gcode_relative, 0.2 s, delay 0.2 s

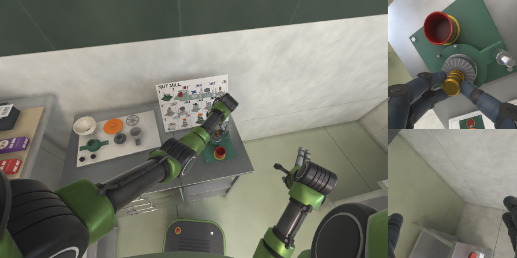R 389 -392 246, 68 -38 -62, 55 -30 78, 126, tips 0 -75 146, 12 74 147, -12 74 147. L 615 -93 124, -9 -23 -97, 35 91 -24, 13, tips 0 17 145, 12 -15 147, -12 -10 145. Base. Camera 107 4 917, 54 4 -84, 7 -100 0

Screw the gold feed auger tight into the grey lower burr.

T2 G91 G1 X0.0 Y-1.4 Z0.1 A-0.1 B0.4 C-25.7 S0.0
T2 M100 (thumb) 0.0 3.3 1.6
T2 M100 (index) 0.0 -3.8 2.2
T2 M100 (middle) 0.0 -1.7 1.2
M100 (base) 0.2 -0.2 0.0
